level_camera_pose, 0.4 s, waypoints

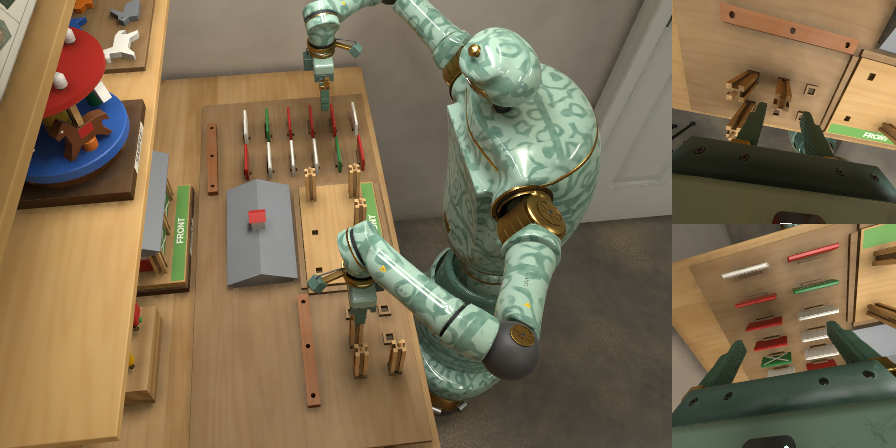R -38 995 1181, 0 100 0, 11 0 -99, 110. L 41 1027 569, 0 100 0, -11 0 99, 46. Base. Camera 1193, 0 80 60, 100 0 0
R491749545500600500511500401110 L510757392500600500489500599046 B500500500

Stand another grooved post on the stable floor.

L510774391500600499489501599046
